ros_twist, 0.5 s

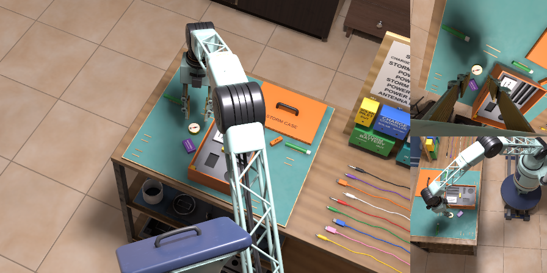R 838 352 921, -20 -3 -98, 6 -100 2, 55. Base. Camera -346 174 2612, 54 6 -84, 18 -98 4

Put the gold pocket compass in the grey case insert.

twist: {linear: {x: 0.006, y: 0.015, z: -0.060}, angular: {x: 0.00, y: 0.10, z: 0.06}}
gripper: {position: 0.055}
cmd_vel: {linear: {x: 0.000, y: 0.000}, angular: {z: 0.000}}
